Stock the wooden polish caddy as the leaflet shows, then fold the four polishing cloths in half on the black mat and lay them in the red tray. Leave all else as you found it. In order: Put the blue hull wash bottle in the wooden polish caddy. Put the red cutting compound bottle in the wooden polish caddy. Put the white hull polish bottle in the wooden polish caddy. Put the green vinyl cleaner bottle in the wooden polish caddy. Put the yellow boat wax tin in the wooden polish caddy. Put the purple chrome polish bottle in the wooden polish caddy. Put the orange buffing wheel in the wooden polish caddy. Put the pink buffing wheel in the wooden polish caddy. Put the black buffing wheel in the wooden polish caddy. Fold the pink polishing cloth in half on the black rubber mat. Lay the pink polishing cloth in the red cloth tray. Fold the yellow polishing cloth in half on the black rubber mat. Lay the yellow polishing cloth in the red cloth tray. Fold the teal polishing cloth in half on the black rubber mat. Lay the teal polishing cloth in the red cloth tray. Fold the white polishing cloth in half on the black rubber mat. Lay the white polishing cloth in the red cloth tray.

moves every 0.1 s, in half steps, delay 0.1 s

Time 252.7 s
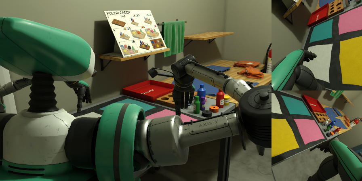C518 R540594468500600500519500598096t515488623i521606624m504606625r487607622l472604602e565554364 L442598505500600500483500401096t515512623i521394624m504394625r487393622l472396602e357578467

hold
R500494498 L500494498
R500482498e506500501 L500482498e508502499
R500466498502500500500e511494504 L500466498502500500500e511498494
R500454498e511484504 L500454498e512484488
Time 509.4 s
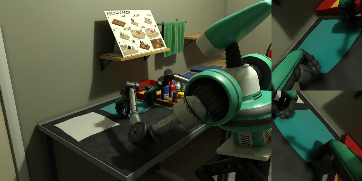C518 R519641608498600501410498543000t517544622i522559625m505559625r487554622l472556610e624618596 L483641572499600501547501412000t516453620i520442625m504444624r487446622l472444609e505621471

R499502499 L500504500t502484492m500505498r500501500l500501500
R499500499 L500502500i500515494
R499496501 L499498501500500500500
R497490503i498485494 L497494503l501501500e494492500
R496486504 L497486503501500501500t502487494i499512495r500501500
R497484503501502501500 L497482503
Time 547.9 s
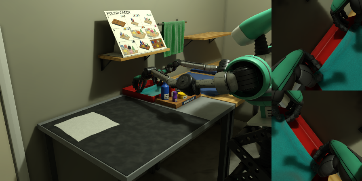C518 R536634699480596518409475534012t515533625i521560625m504560625r488560622l472562609e643595645 L503634665480596518539525412014t515468624i521439625m504439625r488439622l473437609e567596563

R499496501t500497500i500504500m500504500r500504500l500504500 L499496501t500502500i500497500m500497500r500496500l500496500
Rt500498500m500502500 Lt500502500i500497500m500497500r500497500
R500492497t500496500i500504500m500503500r500504500l500503500 L503492500t500503500i500497500m500497500r500497500l500497500
R502486496t500498500i500502500r500502500 L503486497501500501500t500503500m500497500r500497500l500498500
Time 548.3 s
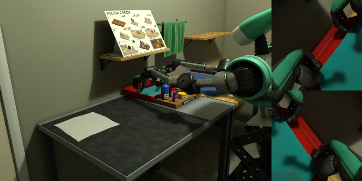C518 R536633699480596518409475534019t515530625i521564625m504564625r487564622l472566609e643595645 L503633665480596518539525412020t515470624i521436625m504436625r488435622l472433609e567596564

R504480496501500501500t500497500i500502500m500503500r500503500l500503500 L506480495i500498500l500498500
R506476495i500502500 L507478493t500502500i500498500m500498500r500498500l500498500
R509476495t500498500m500502500r500502500 L507476493
R507476493t500498500i500502500l501502500 L506476495501500501500t500502500r500499500l500498500
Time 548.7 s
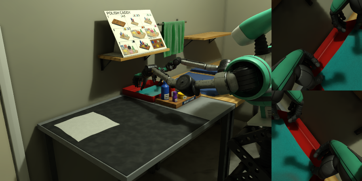C518 R536628698479596519410474534024t515527624i521567625m504567625r487567622l472569609e645596647 L505628664479596519539526412025t515473624i521433625m504433625r488433622l472431609e565598561

R506480495501500501500r500501500 L506480495i500499500m500499500r500499500l500499500
R504486496l500501500 L504486496
R501492499
L500496500
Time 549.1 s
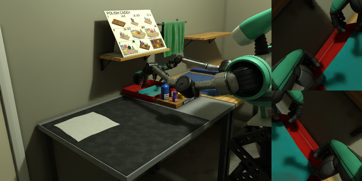C518 R537625698479596520410473533027t515526624i521568625m504567625r487568622l472570609e647597648 L505625663479596519539527412027t514474624i521432625m504432625r488432622l472430609e564599559

hold
hold
R506494495m500501500 L506494495
R513488488t500499500i500501500m500502500r500501500l500501500 L513488488t501501500i500499500m500499500r500499500l500499500
R526478478499500499500 L525478477
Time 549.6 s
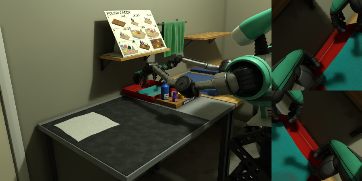C518 R537625697478596520410473533027t515526624i521568625m504568625r487568622l472570609e647597649 L506625663479596519539527412027t514474624i521432625m504432625r488432622l472430609e564599559

R535468467t500497500i500502500m500502500r500502500l500502500e540516525 L536470469500498497500t500502500i500498500m500498500r500498500l500498500
R545460460499502499500r500502500 L545460458499498496500t500502500l500498500e479522454
R550456454497502497500i500502500m500502500r500502500l500502500 L551454452t500502500i500498500m500498500r500498500l500498500
R554450452496502496500 L553454451497500497500t500502500l500498500
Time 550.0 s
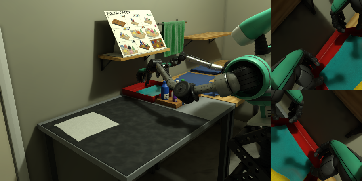C518 R546618690479596519410474534032t514523624i521570625m504570625r487570622l472572609e658603655 L514617655480596519540526412031t515476624i521430625m504430625r488430622l472428609e559605548

R555446457496502496500t501499500r500501500l500502500 L551448452496498496500
R556446461496502496500i500501500 L552446454495498494500i500499500m500499500r500499500
R558446465495502494500 L551446458495498494500
R550450472495500494500 L544452465495498494500
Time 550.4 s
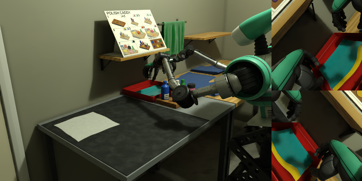C518 R557607680482597517410477536034t515523624i521571625m504571625r487572622l472574609e664603658 L525607646482597517542523412034t515477624i521429625m504429625r488428622l472426609e557606543

R542458477496500496500 L535458470
R530470485 L525468480499500496500
R519480491497500497500 L515480486499500496500
R509490495 L507490493
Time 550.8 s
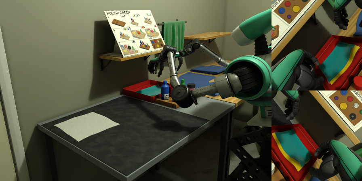C518 R566599676484598515410479537034t515522624i521571625m504571625r487572622l472574609e667602660 L532599640484598515544521412035t515478624i521428625m504428625r488428622l472426609e556605542

hold
hold
hold
B500502500
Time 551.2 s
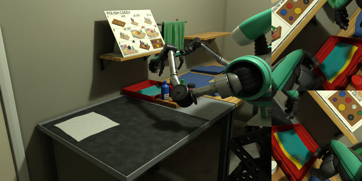C518 R566598676485598514409481537034t515522624i521571625m504571625r487572622l472574609e667601660 L532598639485598515544520412035t515478624i521428625m504428625r488428622l472426609e556604542

B500506500
B500512500
L497500497500500500500 B499519500
B499526500
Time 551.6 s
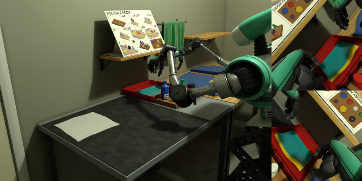C518 R563598673485598514409480537034t515522624i521571625m504571625r487572622l472574609e664601657 L529598636485598514544520412035t515478624i521428625m504428625r488428622l472426609e553604539

B499532500
B500537500
B499542500
B499547500
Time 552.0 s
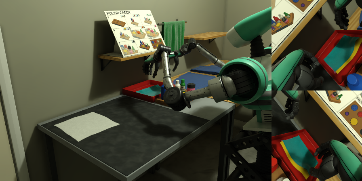C518 R553598661485598514409480537034t515522624i521571625m504571625r487572622l472574609e653601645 L519598625485598514544520412035t515478624i521428625m504428625r488428622l472426609e542604527

B499552500
B499557500
B499561500
B499564500
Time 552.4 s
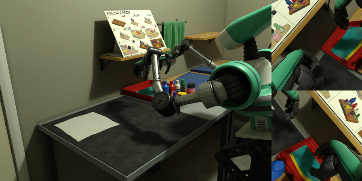C518 R537598643485598514409480537034t515522624i521571625m504571625r487572622l472574609e637601627 L503598607485598514544520412035t515478624i521428625m504428625r488428622l472426609e526604509

B498566500
B498568500
B499569500
B499570500
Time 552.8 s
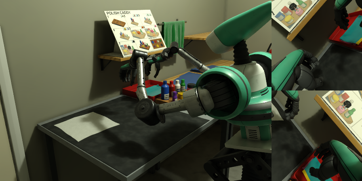C518 R517598621485598514409480537034t515522624i521571625m504571625r487572622l472574609e618601606 L483598585485598515544520412035t515478624i521428625m504428625r488428622l472426609e507604488

B498570500
B498570499
B499568499
B499567500
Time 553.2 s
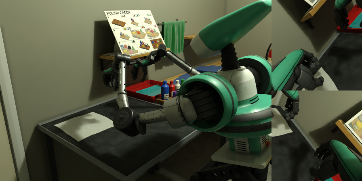C518 R497598599485598514409480538034t515522624i521571625m504571625r487572622l472574609e598601583 L463598563485598515544520412035t515478624i521428625m504428625r488428622l472426609e487604465

B499564501
R501500501 B498562500
B499558500
B499554500
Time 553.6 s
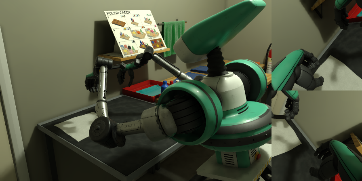C518 R479598579485598514409481537034t515522624i521571625m504571625r487572622l472574609e580601563 L445598542485598515544520412035t515478624i521428625m504428625r488428622l472426609e469604445

B499550500
B499545500
B499539500
B499534500
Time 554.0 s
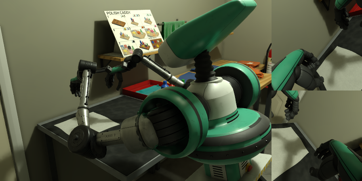C518 R467598566485598515409481537034t515522624i521571625m504571625r487572622l472574609e570601552 L433598529485598515544520412035t515478624i521428625m504428625r488428622l472426609e459604434

B499528500
B500522500
B500515500
B500509500
